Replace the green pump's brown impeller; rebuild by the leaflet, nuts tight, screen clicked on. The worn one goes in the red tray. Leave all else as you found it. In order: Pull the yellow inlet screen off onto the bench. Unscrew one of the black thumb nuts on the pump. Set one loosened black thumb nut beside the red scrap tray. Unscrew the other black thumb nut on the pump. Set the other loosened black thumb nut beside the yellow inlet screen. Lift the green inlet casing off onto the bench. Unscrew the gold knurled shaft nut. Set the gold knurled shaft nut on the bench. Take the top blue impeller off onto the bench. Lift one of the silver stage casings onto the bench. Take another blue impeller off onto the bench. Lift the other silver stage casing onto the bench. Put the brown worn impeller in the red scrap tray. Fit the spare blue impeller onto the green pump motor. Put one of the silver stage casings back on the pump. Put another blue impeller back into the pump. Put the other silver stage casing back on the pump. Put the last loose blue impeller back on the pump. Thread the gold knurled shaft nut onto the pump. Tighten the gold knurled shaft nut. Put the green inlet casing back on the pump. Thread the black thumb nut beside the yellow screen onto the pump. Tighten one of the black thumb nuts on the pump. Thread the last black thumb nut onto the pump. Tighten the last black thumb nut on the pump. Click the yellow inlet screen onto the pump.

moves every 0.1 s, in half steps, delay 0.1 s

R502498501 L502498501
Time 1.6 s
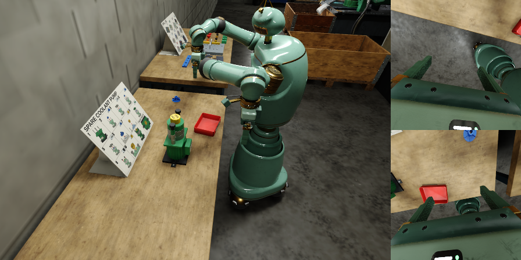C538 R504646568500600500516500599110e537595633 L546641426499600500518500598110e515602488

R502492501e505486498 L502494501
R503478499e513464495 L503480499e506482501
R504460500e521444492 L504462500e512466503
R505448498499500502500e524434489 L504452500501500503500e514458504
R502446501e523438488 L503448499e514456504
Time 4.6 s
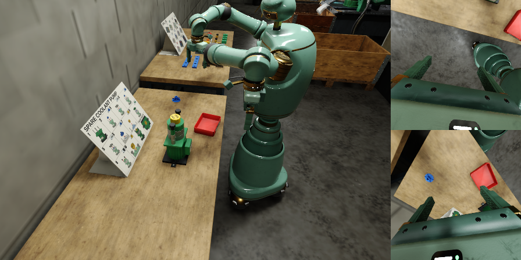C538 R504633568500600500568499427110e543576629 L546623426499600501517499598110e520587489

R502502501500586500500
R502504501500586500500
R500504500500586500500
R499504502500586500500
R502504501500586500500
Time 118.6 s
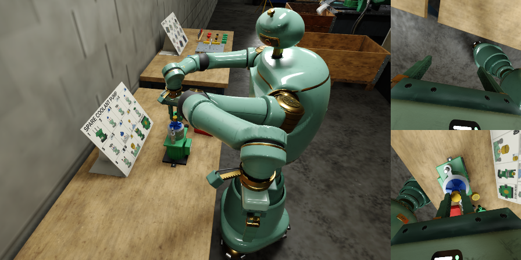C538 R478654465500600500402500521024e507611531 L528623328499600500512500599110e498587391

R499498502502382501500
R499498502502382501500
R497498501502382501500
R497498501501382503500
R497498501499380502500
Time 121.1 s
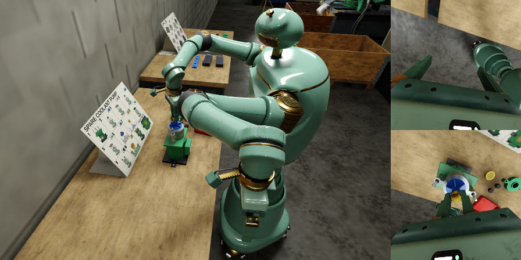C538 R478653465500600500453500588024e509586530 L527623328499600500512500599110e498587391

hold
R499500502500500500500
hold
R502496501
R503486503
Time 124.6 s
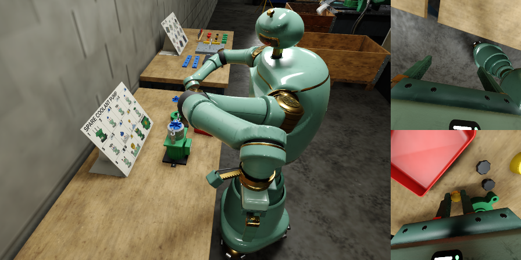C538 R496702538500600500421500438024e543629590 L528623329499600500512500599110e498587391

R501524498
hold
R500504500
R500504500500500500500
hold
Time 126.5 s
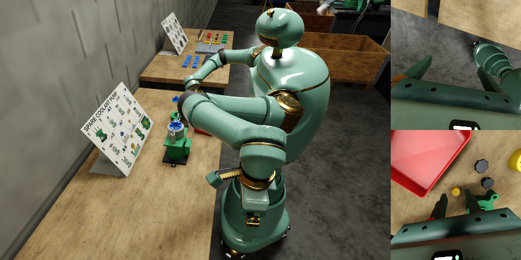C538 R496700538500600500418500443042e543628591 L528623329499600500512500599110e498587391

R484422430500518500500
R481418418501524498500
R479416411499526497500
R479414411498528499500
R479414411500532500500
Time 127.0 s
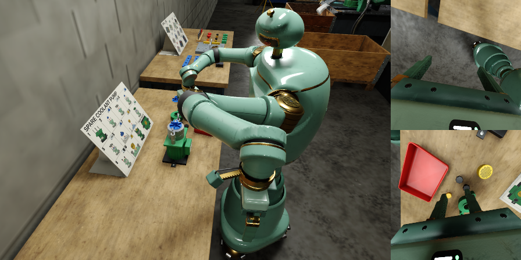C538 R492678519500600500409500458042e529622581 L528623329499600500512500599110e498587391

R481414412500534500500
R479416411500532500500
R478422408500532500500
R477438397500532500500
R475456389499530502500
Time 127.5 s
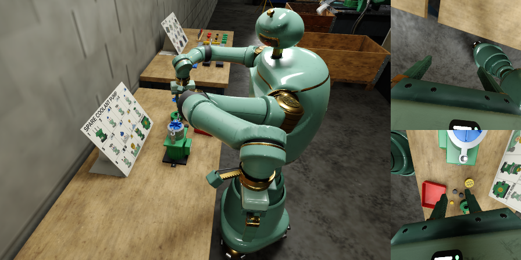C538 R486655495500600501401500488042e514612560 L528623329499600500512500599110e498587391

R476476392497526501500
R476494403497520501500
R483510428499514502500
R489524454499510502500
R493536480499508502500
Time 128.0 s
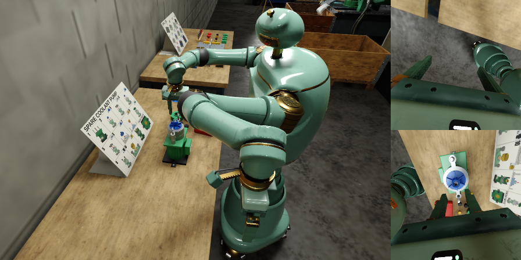C538 R479650468501600501401501511042e507608534 L527623328499600500512500599110e498587391

R498540495499506502500
R499534502
R499524502499502502500
R502514501
R502504501
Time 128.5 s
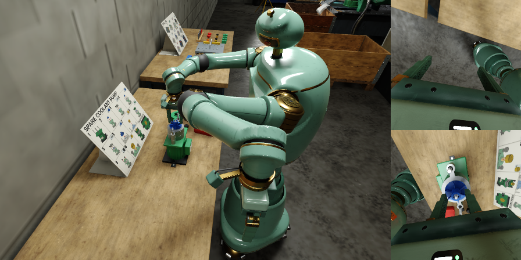C538 R479659466500600500401500516042e507614531 L527623329499600500512500599110e498587391

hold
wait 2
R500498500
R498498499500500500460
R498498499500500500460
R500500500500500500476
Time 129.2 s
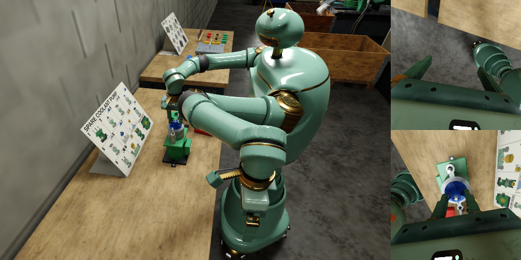C538 R478659465500600500401500516024e507614531 L528623328499600500512500599110e498587391

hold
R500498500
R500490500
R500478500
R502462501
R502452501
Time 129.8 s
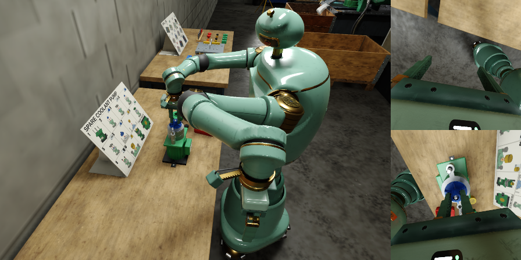C538 R478657465500600500401500516022e507613531 L528623329499600500512500599110e498587391

R502438501
R503428503
R505436519
R510452543
R517474577e508496573
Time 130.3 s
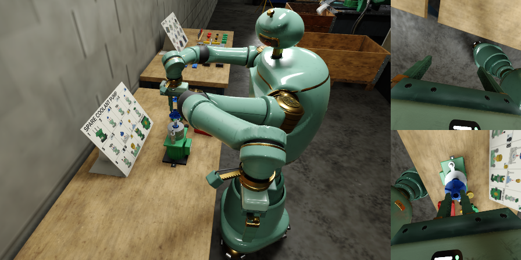C538 R479641467500600500401499516021e507602532 L528623328499600500512500599110e498587391

R521496604
R524522617
R526542618
R525564611
R523578605
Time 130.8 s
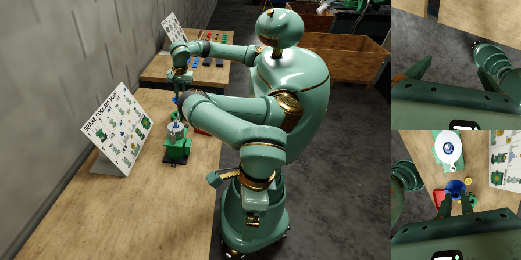C538 R484643494499600500401499516021e513605558 L527623329499600501512500599110e498587391

R522584601501500498500
R520584600
R521584598
R521584598
R521584598
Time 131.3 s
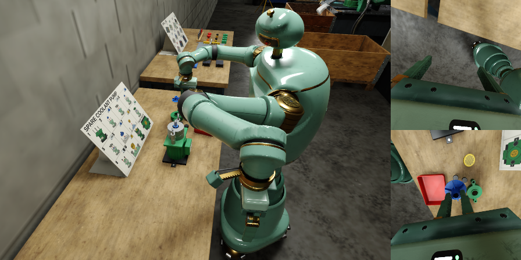C538 R490665522500600500401500516021e529619582 L528623329499600501512500599110e498587391

R521582598
R519580597
R520580591
R516582570
R509582545
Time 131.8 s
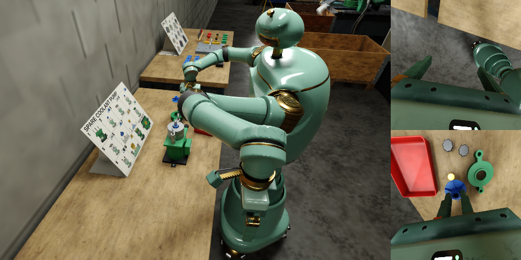C538 R495688548500600500401500516021e550626595 L528623329499600500512500599110e498587391

R504572521
R502556505
R500538500
R500524500
R502522501
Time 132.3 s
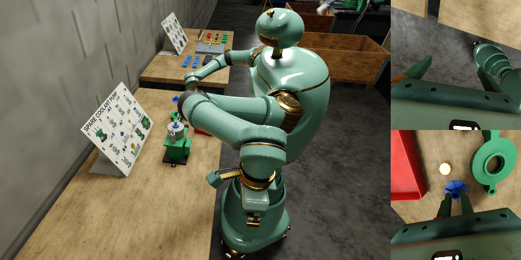C538 R496704554500600500401500516021e553632595 L528623328499600500512500599110e498587391

hold
hold
hold
R502510501
R502500501
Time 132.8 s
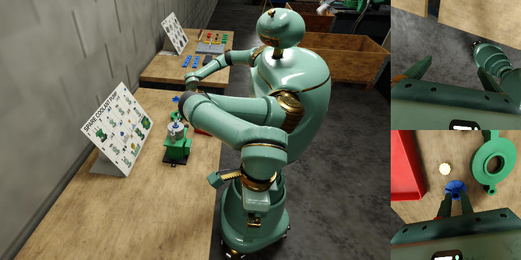C538 R496704554500600500401500516021e553632595 L528623328499600501512500599110e498587391

R502498501
R502498501501500498521
hold
hold
hold
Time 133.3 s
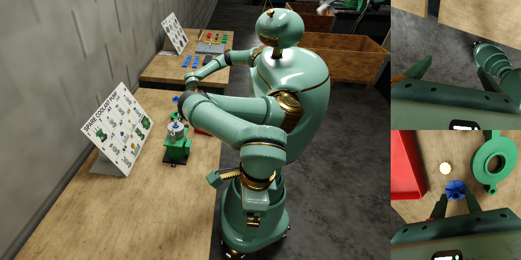C538 R496704554501600500401501516042e553632595 L528623328499600500512500599110e498587391

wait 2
R501486498
R499472497
R501462494
R498456484
R493450460
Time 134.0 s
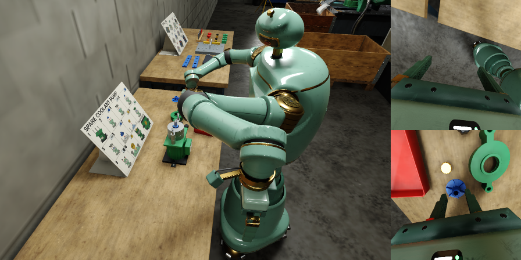C538 R496699553500600500401500516042e553630596 L528623329499600500512500599110e498587391

R488446436498500499540
R484436415500500500540
R481428403500500500540
R480426398500500500518
R480426398
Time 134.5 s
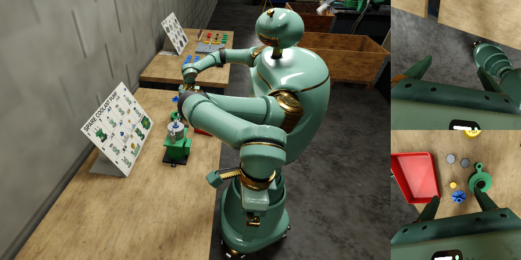C538 R493683535500600500401500516082e541627589 L528623329499600500512500599110e498587391

R480426400
R481424401
R482424399
R481426396
R480434394
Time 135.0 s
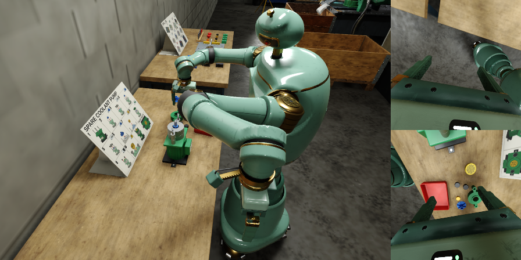C538 R487662507500600500401500516100e520619571 L527623329499600500512500599110e498587391

R479444391
R477462386
R478482384
R481502401
R485520424
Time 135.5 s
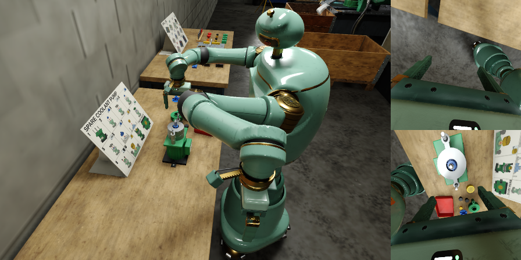C538 R481650477501600501401501516100e508609542 L528623328499600500512500599110e498587391

R490548457
R496570483
R497568497
R498554499e503526503
R500538500e502514505
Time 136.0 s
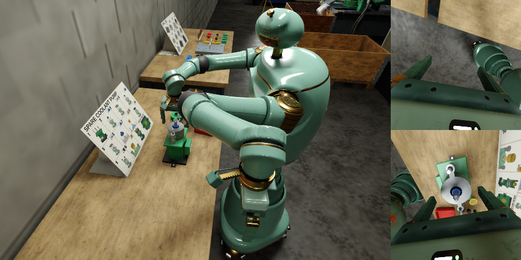C538 R479662466501600500401501516100e507616531 L527623329499600500512500599110e498587391

R502524501
R501512503
hold
hold
hold
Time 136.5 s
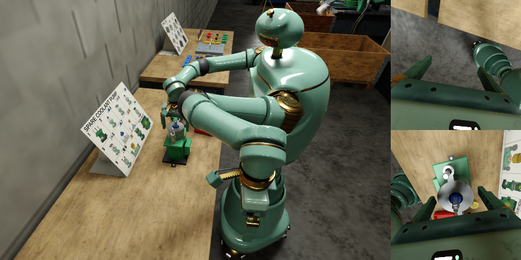C538 R478668466500600500401500516100e508619532 L528623328499600500512500599110e498587391

hold
R501500498
R501500498500500500460
R501500498500500500460
R500500500500500500460
R500498500500500500460
R500498500500500500490
R502498501500500500490
R502498501500500500490
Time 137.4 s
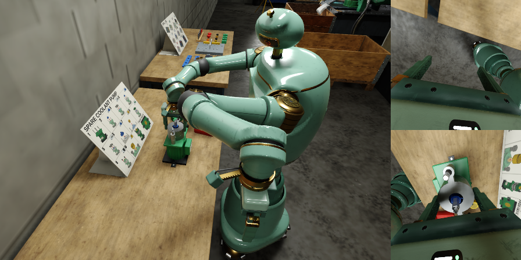C538 R478669465500600500401500516078e508619531 L527623328499600500512500599110e498587391

R502490501
R500478500
R500466500
R502456501
R502442501
R502430501
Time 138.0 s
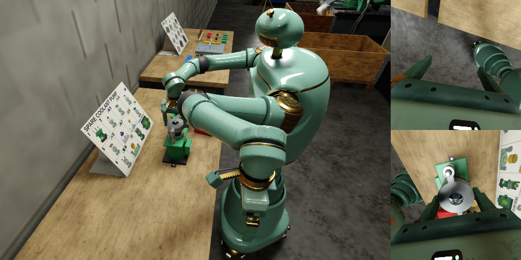C538 R478662465500600500401500516078e507615531 L527623328499600500512500599110e498587391

R503424499
R502426501
R506436516
R512448533
R522468561
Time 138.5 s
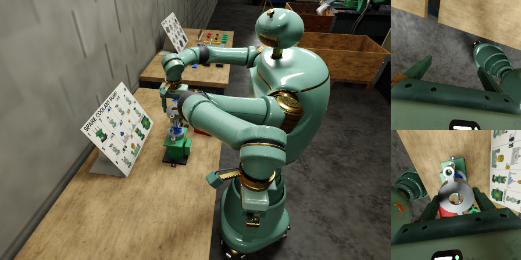C538 R479643467500600500401500516078e507602532 L527623328499600500512500599110e498587391

R528488588
R533508606
R536524613
R537540612
R535556606
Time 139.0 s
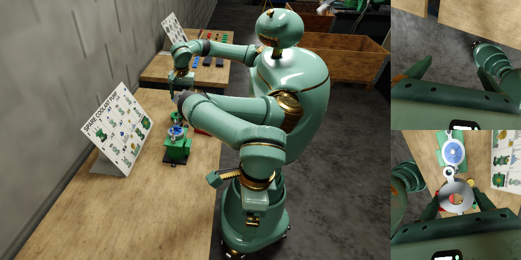C538 R486642490500600500401500516078e512603556 L527623329499600501512500599110e498587391

R534564604
R535566602
R535566602e573546583
R533566601e582540578
R534566599
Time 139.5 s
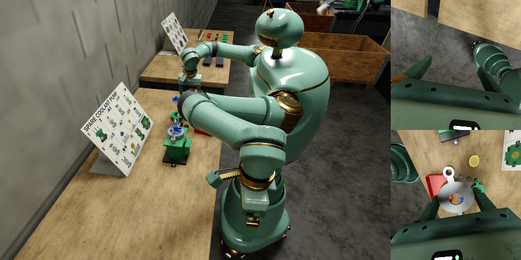C538 R495659519500600500401500516078e529614582 L527623329499600501512500599110e498587391

R534566599
R533566601
R533564601
R534564599
R532564598
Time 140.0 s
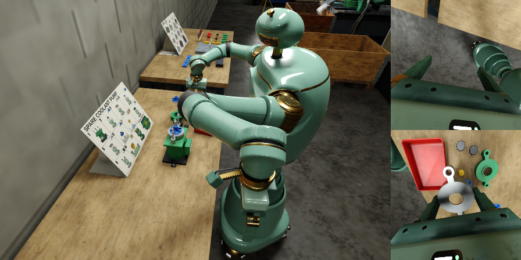C538 R504677546500600500401501516078e554620599 L527623329499600501512500599110e498587391

R531562596
R529560586
R522566561
R511570535
R504562515
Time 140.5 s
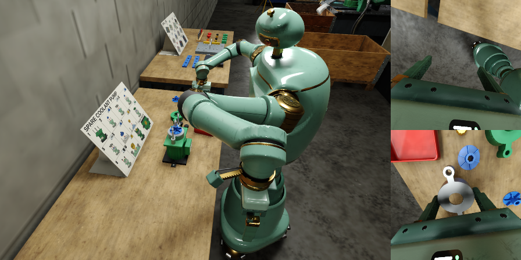C538 R512696569501600500401501516078e571619604 L528623329499600500512500599110e498587391

R501548503
R501532498
R501520498
R501510498
hold
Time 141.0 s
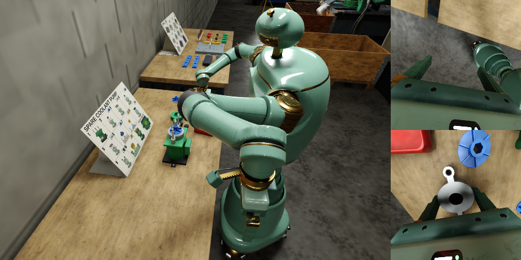C538 R512708571500600500401500516078e570624603 L528623329499600500512500599110e498587391

hold
R502500501
R502498501500500500522
hold
hold
hold
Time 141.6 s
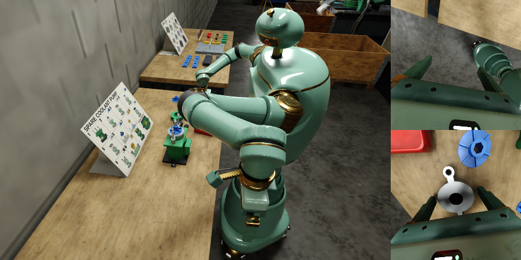C538 R512708571500600500401500516100e570624603 L528623329499600500512500599110e498587391

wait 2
R500486500
R501472498
R499456497
R499446493
R492446473
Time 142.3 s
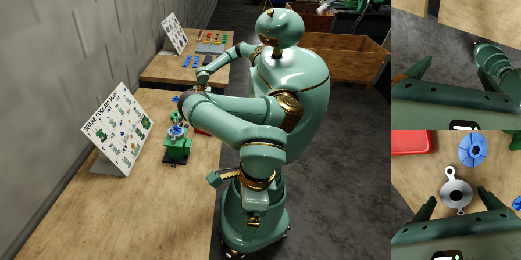C538 R512702571500600500401500516100e571621604 L528623329499600500512500599110e498587391

R484448450500502500460
R476446424500500500460e449504487
R471440405498500499460e432502482
R468438397500500500476
R468438397
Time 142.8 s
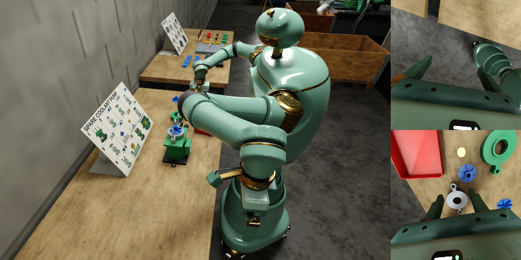C538 R507687555500600500401500516057e562621602 L528623329499600500512500599110e498587391

R468436397
R468436397498500499500
R470438398
R470438398
R469436395
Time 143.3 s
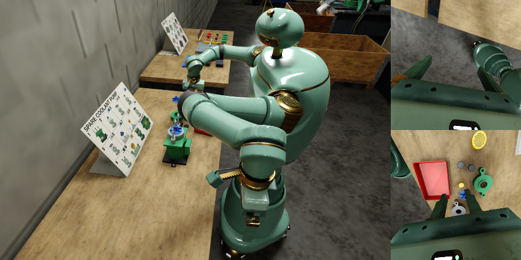C538 R498670527500600500401500516042e537620588 L528623329499600500512500599110e498587391

R469436395
R468436397
R468440397
R467448393
R466458390
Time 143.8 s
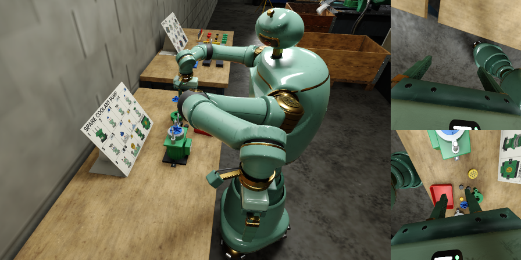C538 R489653499500600500401500517042e516611565 L528623329499600500512500599110e498587391

R466474390
R466492392
R472510412
R480528439
R488554467
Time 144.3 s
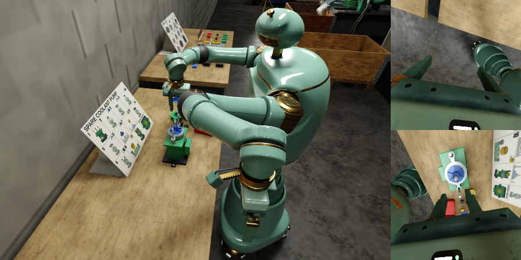C538 R480647470501600501401501517042e507605536 L527623328499600500512500599110e498587391

R494574489
R498572499
R499554502
R500536500
R500524500
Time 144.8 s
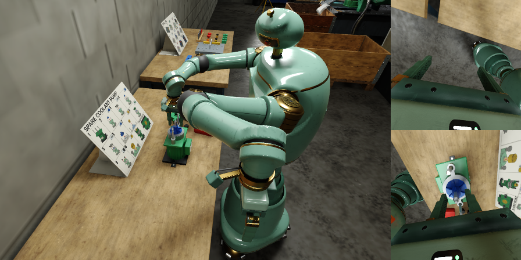C538 R479663465500600500401500516042e507615532 L527623329499600500512500599110e498587391

hold
R501502503
hold
R502500501
hold
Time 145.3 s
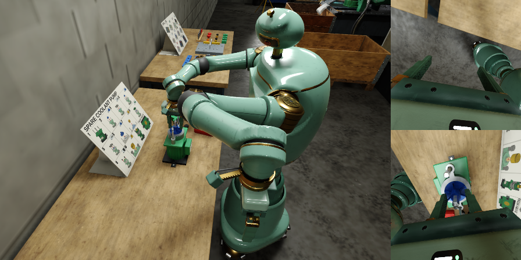C538 R479667466500600500401500516042e508618532 L528623328499600500512500599110e498587391

hold
hold
R501498498
R501498498500500500460
R500500500500500500460
R500500500500500500460
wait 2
